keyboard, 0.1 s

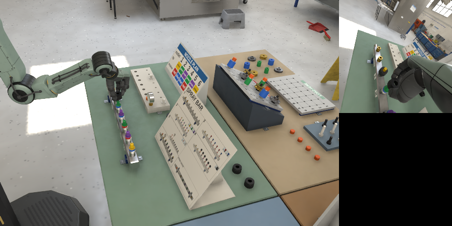R -214 805 1172, 0 100 0, 35 0 94, 28, tips 20 33 149, 31 81 150, 7 80 150, -14 51 67. Base. Camera 977, 2 61 79, 100 -3 0

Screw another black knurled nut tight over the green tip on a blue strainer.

> f3 x15
